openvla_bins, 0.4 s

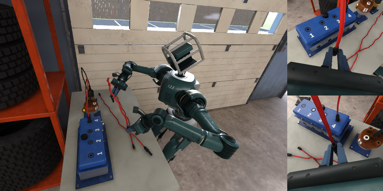R -217 6 1055, -47 88 -10, -84 -41 36, 12. L -76 179 798, -70 41 59, 45 -39 80, 14. Base. Camera 839, 8 -84 -54

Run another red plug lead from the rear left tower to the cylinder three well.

120 177 72 84 133 146 1 125 146 91 158 100 149 0 128 128 128
